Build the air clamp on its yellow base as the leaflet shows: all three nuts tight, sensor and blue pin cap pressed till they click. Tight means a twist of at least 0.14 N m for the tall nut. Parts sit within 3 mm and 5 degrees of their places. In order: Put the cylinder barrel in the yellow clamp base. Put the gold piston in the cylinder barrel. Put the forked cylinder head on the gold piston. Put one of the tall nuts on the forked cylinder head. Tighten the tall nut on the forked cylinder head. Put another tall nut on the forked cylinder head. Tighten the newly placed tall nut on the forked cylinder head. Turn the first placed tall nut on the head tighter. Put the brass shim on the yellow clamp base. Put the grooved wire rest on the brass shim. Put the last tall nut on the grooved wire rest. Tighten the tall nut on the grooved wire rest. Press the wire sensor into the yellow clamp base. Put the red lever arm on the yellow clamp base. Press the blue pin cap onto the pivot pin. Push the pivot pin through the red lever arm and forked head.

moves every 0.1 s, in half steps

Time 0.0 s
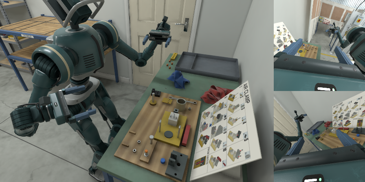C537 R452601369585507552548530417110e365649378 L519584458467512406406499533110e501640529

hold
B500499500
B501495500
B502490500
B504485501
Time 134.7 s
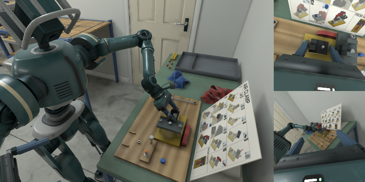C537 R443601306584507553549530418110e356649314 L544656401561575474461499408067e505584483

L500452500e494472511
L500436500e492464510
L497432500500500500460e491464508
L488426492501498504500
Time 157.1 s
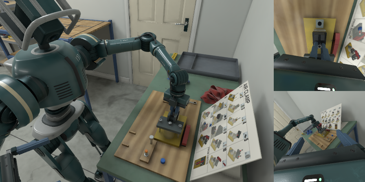C537 R443601306584507553549530418110e356649314 L542653399499600499576500435012e511583465

L500500500500610500500
L500500500500612500500
L501500499500612500500
L501500499500612500500
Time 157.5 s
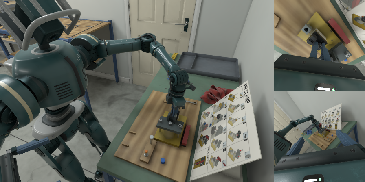C537 R443601306584507553549530418110e356649314 L542653399499600499506499400012e511584466

L501500499500610500500e499496501
L501500499500610500500
L501500499500612500500
L501500499499612499500
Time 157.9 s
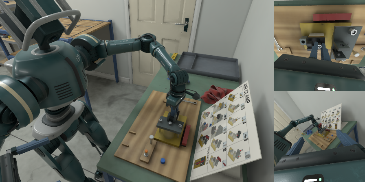C537 R443601306584507553549530418110e357650313 L542653399499600500433499426012e511584465

L500500497499612499500
L500500497500610500500
L500500497500610500500
L500500497500612500500e500500500
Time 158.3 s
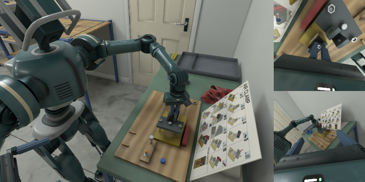C537 R443601306584507553549530418110e357650313 L542653399500600500400500497012e511586466

L500500497500612500500
L500500497500612500500
L500500497500612500500
L499500499500612500500
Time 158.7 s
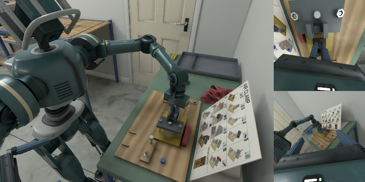C537 R443602306584507553549530418110e356649314 L542653399500600500429500570012e511586466

L499500499500610500500
L499500499500610500500e500494497
L499500499500612500500
L499500499500612500500
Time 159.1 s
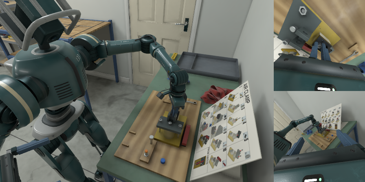C537 R443602306584507553549530418110e356649313 L542653399500600499501501600012e511586466

L499500499500612500500
L499500499500612500500
L499500499500604500500
L499500499500566500500
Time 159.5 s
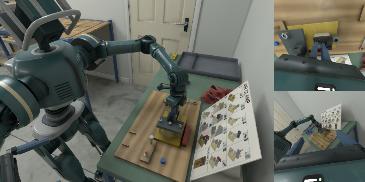C537 R443601306584507553549530418110e356649313 L542653399500600499572501570012e511587466

L499500499500526500500
hold
hold
L500500500500500500510
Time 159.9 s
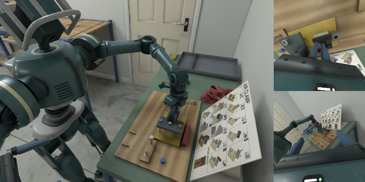C537 R443601306584507553549530418110e357649313 L542653399500600499580501561012e511587466

L500500500500500500505
hold
hold
L500500500500492500500
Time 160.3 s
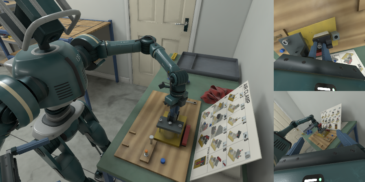C537 R443601306584507553549530418110e356649313 L542653399500600499580501560017e511587466

L500500500500454500500
L500500500500414500500
L500500500500394500500e500490497
L500500500500390500500
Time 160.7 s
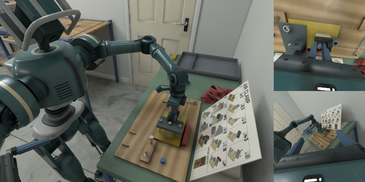C537 R443601306584507553549530418110e356649313 L542653399500600499540501592017e511586466

L500500500500388500500
L500500500500388500500
L500500500499388501500
L500500500499388501500
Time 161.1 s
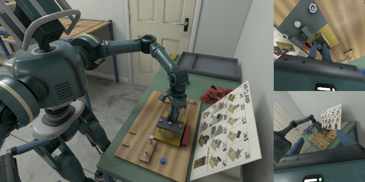C537 R443601306584507553549530418110e356649313 L542653399500600499461501592017e511586466

L500500500500388500500
L500500500500390500500
L500500500500390500500e500494500
L499500501500388500500
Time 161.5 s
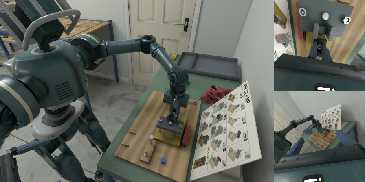C537 R443601306584507553549530418110e356649314 L542653399499600499407500536017e511586466

L500500500500388500500
L500502500500390500500
L500500500500390500500e500492497
L500500500500388500500
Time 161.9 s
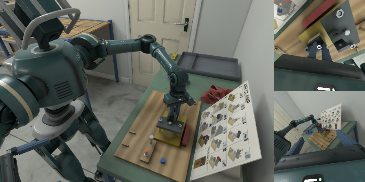C537 R443602306584507553549530418110e356649314 L542654399499600499409499458017e511585466

L500498500500388500500
L500498500500388500500
L500500500500390500500
L500500500500390500500
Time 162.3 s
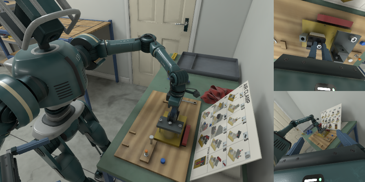C537 R443601306584507553549530418110e356649314 L542653399499600499468499405017e511584466

L500500500500388500500e499490501
L500500500500388500500
L500500500500388500500
L500500500500390500500
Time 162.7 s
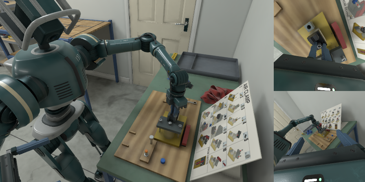C537 R443601306584507553549530418110e356649314 L542653399499600499546500411017e511583465

L500500500500390500500
L500500500500396500500
L500500500500432500500
hold
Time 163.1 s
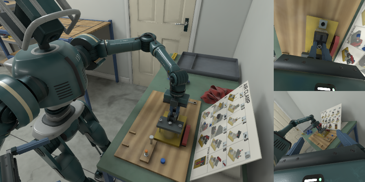C537 R443601306584507553549530418110e356649314 L542653399500600499592500460017e511583465

hold
L500500500500500500483
hold
hold
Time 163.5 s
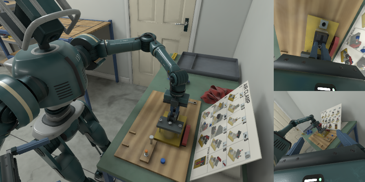C537 R443601306584507553549530418110e356649314 L542653399500600499593500462013e511583465

hold
L500500500500508500500
L500500500500546500500
L500500500500586500500
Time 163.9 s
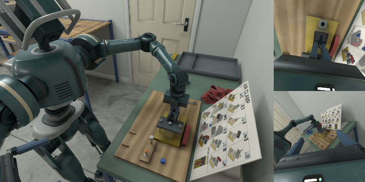C537 R443601306584507553549530418110e356649314 L542653399500600499587500450012e511583465

L500500500500606500500e500500500
L500500500500610500500
L500500500500612500500
L500500500500612500500
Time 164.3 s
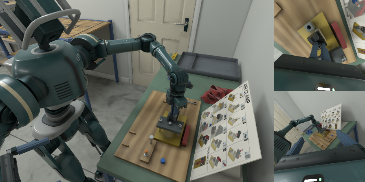C537 R443601306584507553549530418110e356649314 L542653399499600499526499404012e511584466

L500500500500610500500
L500500500500610500500
L500500500500612500500e502500496
L500500500500612500500
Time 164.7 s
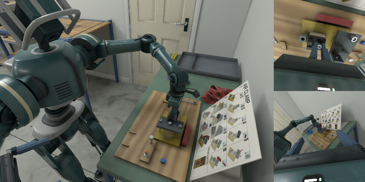C537 R443601306584507553549530418110e356649314 L542653399499600499449499414012e511585466

L501500499500612500500
L500500497500610500500
L500500497500610500500
L499500499500612500500
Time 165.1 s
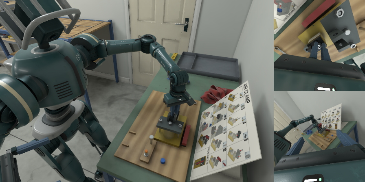C537 R443601306584507553549530418110e356649314 L542653399499600500403499477012e511585466

Re499500499 L499500499500612500500e500498500
L499500499500612500500
L499500499500612500500
L499500499500612500500
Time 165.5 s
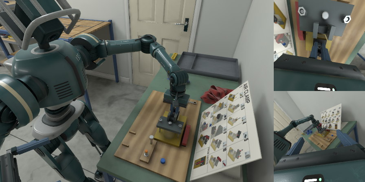C537 R443601306584507553549530418110e356649314 L542654399500600500416500555012e511586466

L499500499500610500500
L499500499500610500500
L499500499500612500500
L499500499500612500500e499494501
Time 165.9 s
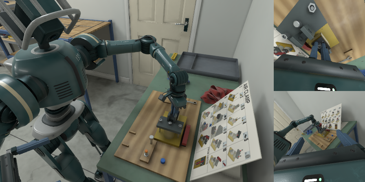C537 R443601306584507553549530418110e356649314 L542654399500600500481500598012e511587466

L499500499500612500500
L499500499500612500500
L499500499500610500500
L499500499500604500500
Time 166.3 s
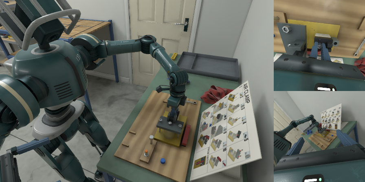C537 R443601306584507553549530418110e356649314 L542654399500600499558501582012e511586466

L499500499500566500500
L499500499500526500500
hold
hold
